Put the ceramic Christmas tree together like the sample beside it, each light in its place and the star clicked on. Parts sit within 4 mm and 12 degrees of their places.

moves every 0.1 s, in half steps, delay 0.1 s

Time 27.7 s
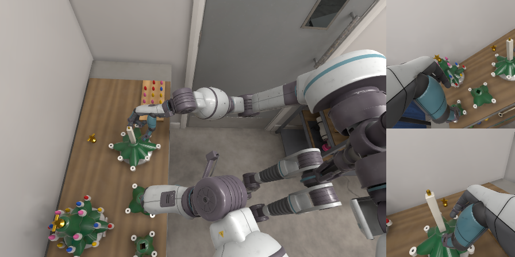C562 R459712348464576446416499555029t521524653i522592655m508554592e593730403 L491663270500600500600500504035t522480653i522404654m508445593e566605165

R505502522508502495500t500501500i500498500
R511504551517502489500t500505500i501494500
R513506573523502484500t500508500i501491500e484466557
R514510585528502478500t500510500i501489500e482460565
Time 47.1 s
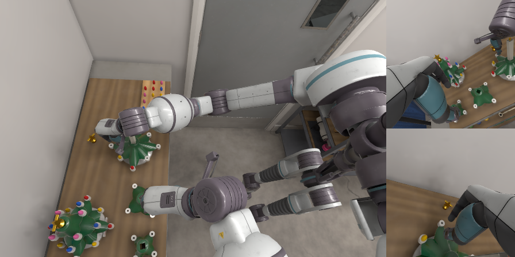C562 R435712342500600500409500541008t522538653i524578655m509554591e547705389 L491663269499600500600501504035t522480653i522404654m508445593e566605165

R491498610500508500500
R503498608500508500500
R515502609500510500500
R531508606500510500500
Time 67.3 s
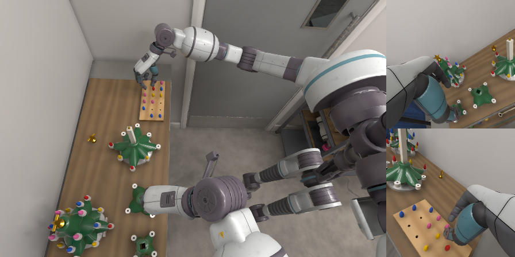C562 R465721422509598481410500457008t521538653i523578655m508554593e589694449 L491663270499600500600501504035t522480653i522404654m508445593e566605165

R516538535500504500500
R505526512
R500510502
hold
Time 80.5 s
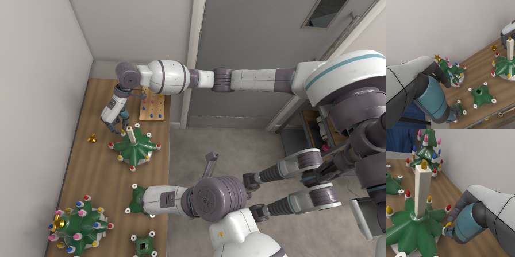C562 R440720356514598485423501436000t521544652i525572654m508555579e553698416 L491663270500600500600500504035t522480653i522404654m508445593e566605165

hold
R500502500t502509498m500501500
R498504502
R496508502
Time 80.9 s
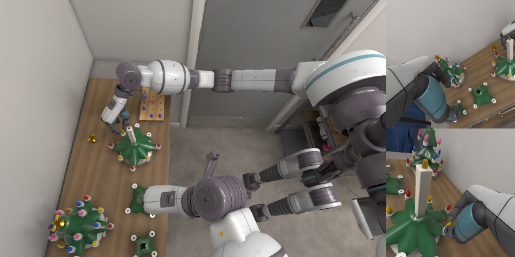C562 R440720356514598484423501436000t521544652i525572654m508555579e553698416 L491663270500600500600500504035t522480653i522404654m508445593e566605165

R498510502
R500510500
R500510500
R500510500
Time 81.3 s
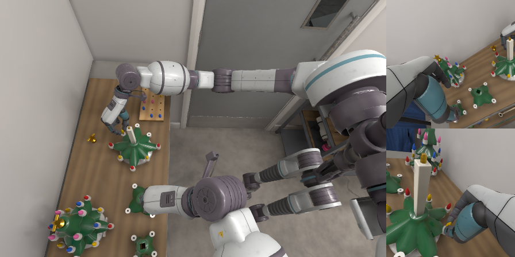C562 R439722356514598484423501436000t522544653i525572654m508556579e554698416 L491663270500600500600500504035t522480653i522404654m508445593e566605165

R500510500
R500510500
R500510500
R500510500
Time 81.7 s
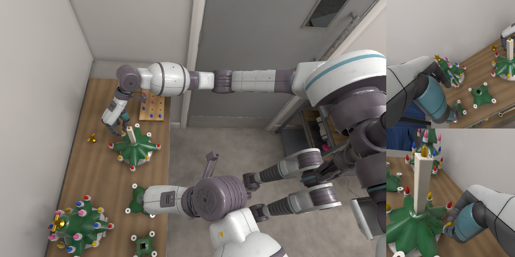C562 R440724356514598484423501436000t522544653i525572654m508556579e554699415 L491663270500600500600501504035t522480653i522404654m508445593e566605165

hold
hold
hold
Rt502508498i501492498
Rt500503499i500497499
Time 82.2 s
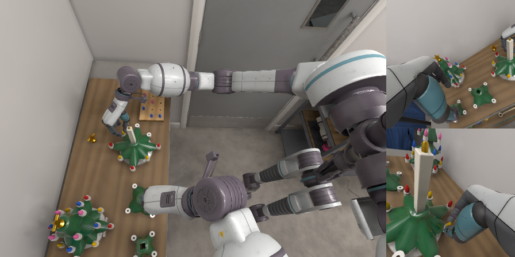C562 R440725356514598484423501436000t522544653i525572654m508556579e554699415 L491663270500600500600501504035t522480653i522404654m508445593e566605165

Rt500499500i500500499
Ri500501500
Rt500499500
Rt500499500i500501500
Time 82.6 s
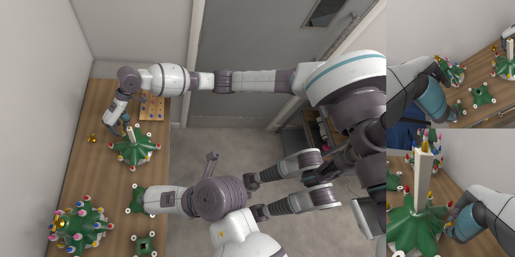C562 R440725356514598484423501436002t522542653i524573655m508556579e554699415 L491663270500600500600500504035t522480653i522404654m508445593e566605165

Rt500498500i500502500
Rt500498500
hold
R500482500t500499500i499502500m500501504
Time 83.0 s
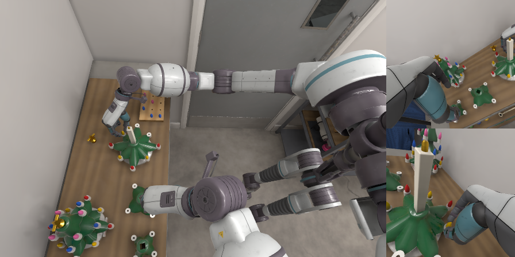C562 R440726356514598484423501436005t521540653i524575655m508556579e554699415 L491663270500600500600500504035t522480653i522404654m508445593e566605165

R500458502t500499500m500498508
R512446523496508500500m500496508
R529452546494518500500i500501500m500499507e536504536
R545472571492526497500m500502505
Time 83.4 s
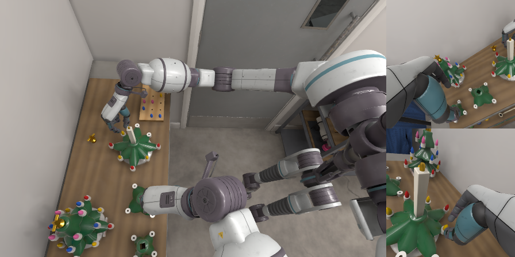C562 R441717359513598482420500440006t521539653i524577655m509553587e554698417 L491663269500600500600500504035t522480653i522404654m508445593e566605165

R555486584490530497500m500502504
R558500590490530497500
R558506590490530497500m500500502
R556508588490530495500t500499500m500499502
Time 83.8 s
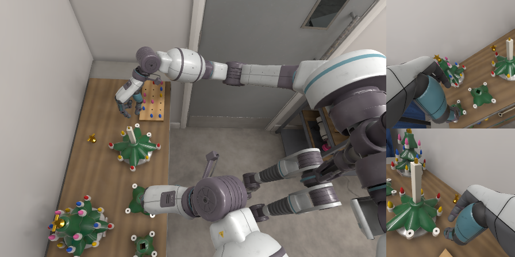C562 R452714377509596474409497458007t521539653i524578655m509555591e570701430 L491663270500600500600500503035t522480653i522404654m508445593e566605165

R556510588490528495500
R558512588492528497500
R558514588492530497500e592512536
R558518588492530495500e588512526
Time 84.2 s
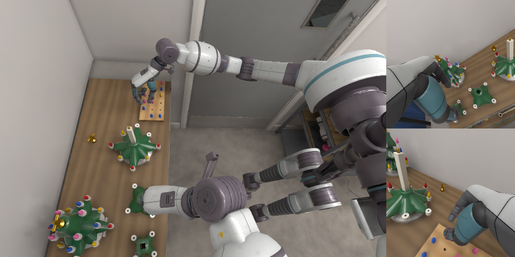C562 R464717395504594466402497480007t521538653i524578655m509554593e589703441 L491663270500600500600501504035t522480653i522404654m508445593e566605165

R556522586492530495500
R551524582492528497500
R547534573492524497500
R535538552494520498500
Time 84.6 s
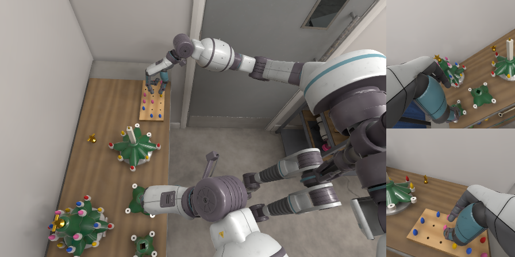C562 R475721413498591459400499501007t521538653i524578655m509554593e609706446 L491663270500600500600500504035t522480653i522404654m508445593e566605165

R518540529496514498500
R507530511
R502514502500502498500
hold
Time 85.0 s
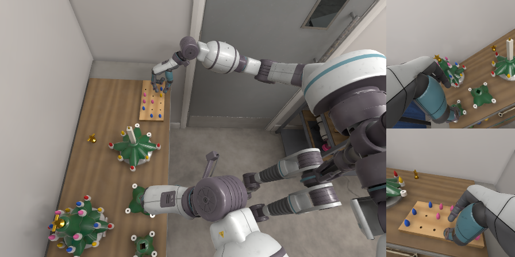C562 R479728419496590457400500510007t521538653i524578655m509554593e618709445 L491663270500600500600501504035t522480653i522404654m508445593e566605165

hold
R500514498502500500500
R500530498
R500536498502500498500
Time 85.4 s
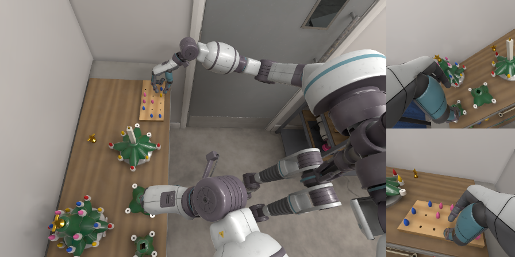C562 R479730419496590458401500510007t521538653i524578655m509554593e618709444 L491663270499600500600501504035t522480653i522404654m508445593e566605165

R500530500
R500518500
R500508500
hold
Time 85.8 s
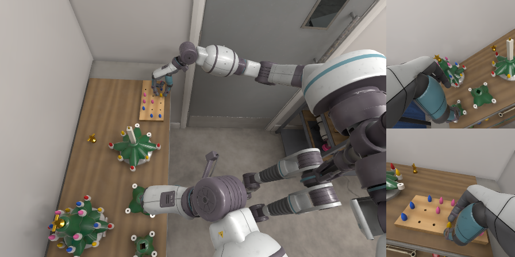C562 R479735419497591458401501510007t521538653i524578655m509554593e618710443 L491663270500600500600500504035t522480653i522404654m508445593e566605165

hold
Rt500502500i500497500
Rt500504500i500496500
Ri500496500
Rt500503500i500496500
Rt500503500i500496500
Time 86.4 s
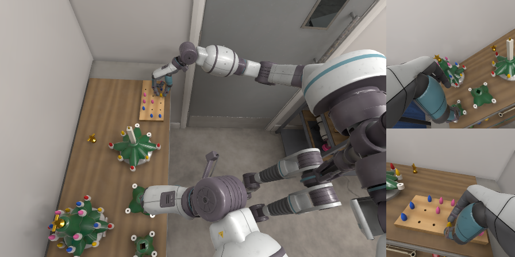C562 R479735419496591458401501510003t521541653i524574655m509554593e618710443 L491663270500600500600500504035t522480653i522404654m508445593e566605165

Rt500499500i500499500
Rt501503499i501496499m500500499
Rt501508498i501492497m500499496
Rt501511497i502490497
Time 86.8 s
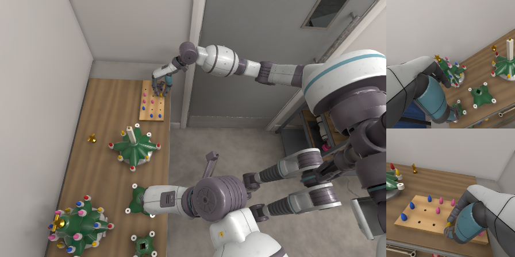C562 R479735419496591458401501510002t521541653i524573655m509554593e618710443 L491663270500600500600500504035t522480653i522404654m508445593e566605165

Rm500500496
R500492500t501511497i502490497m500500496
R500480500m500500496
R500468500m500500496
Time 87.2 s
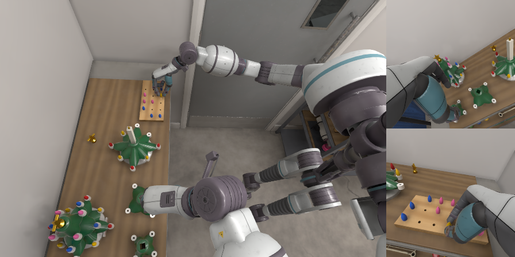C562 R479735419496591458401501510000t521543653i525571655m509554588e618710443 L491663270500600500600500504035t522480653i522404654m508445593e566605165

R500460498m500500496
R497454482
R491450453t502510497m500500496
R487454425
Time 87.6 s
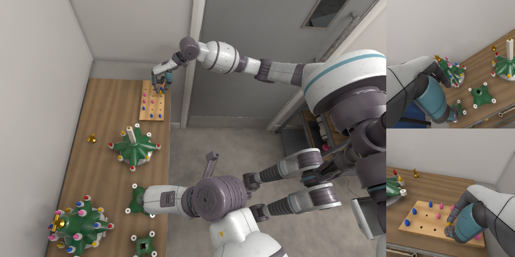C562 R479728418496591458401501510000t521543653i525571655m509554583e617708445 L491663270500600500600500504035t522480653i522404654m508445593e566605165

R484464409e461514479
R482474403m500502498
R481480400
R483482401
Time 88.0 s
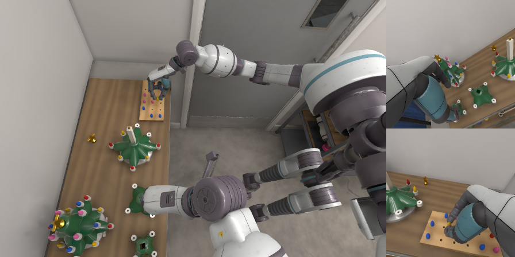C562 R476719399497591459401501510000t521543653i525571655m509554580e609710442 L491663270500600500600500504035t522480653i522404654m508445593e566605165

R483486401
R483490401
R483492401
R484500405
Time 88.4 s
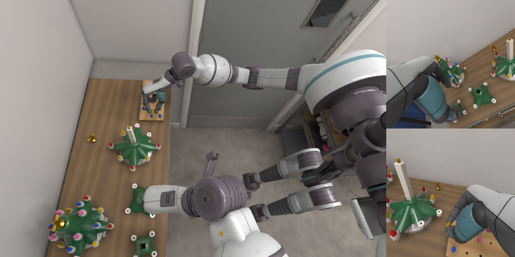C562 R473716381497591458401501510000t521543653i525571655m509556579e599714434 L491663270500600499600500504035t522480653i522404654m508445593e566605165

R484508415
R488518435
R493528461
R499528482
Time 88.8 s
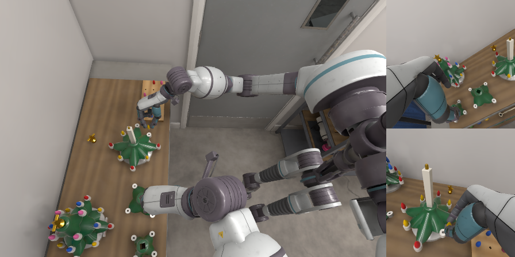C562 R469717360497591459401501510000t521543653i525571655m509556579e591718425 L491663269500600500600500504035t522480653i522404654m508445593e566605165

R500516496
hold
hold
Rt503510498i501490497
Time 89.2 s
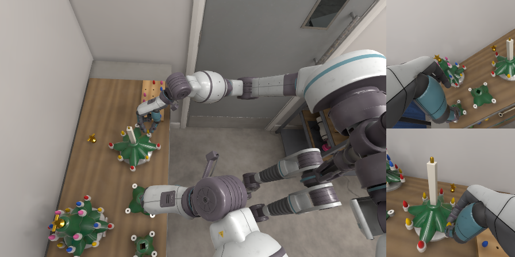C562 R469721358496591458401501510000t521543653i525571655m509556579e592719423 L491663270499600500600501504035t522480653i522404654m508445593e566605165

R500502498
R502504498
R502508500
R500510500
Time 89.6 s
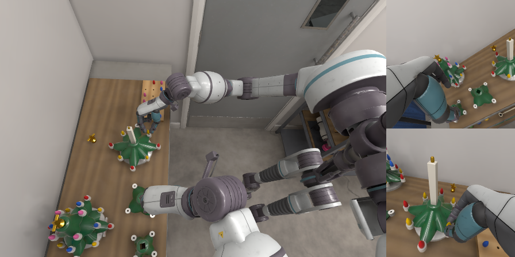C562 R469721358496591458401501510000t522544653i524572655m509556579e592719423 L491663270500600500600500504035t522480653i522404654m508445593e566605165

R500510500
R500510500
R500510500
R500510500
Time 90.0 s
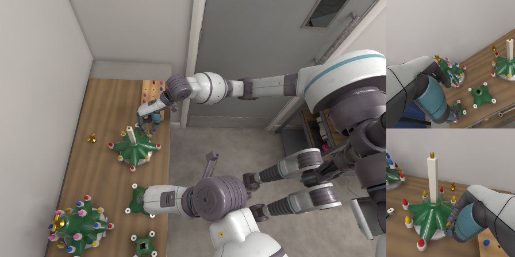C562 R469723358496591458401501510000t522544653i524572655m509556579e593720423 L491663270500600500600500504035t522480653i522404654m508445593e566605165

R500510500
R500510500
R500508500
hold
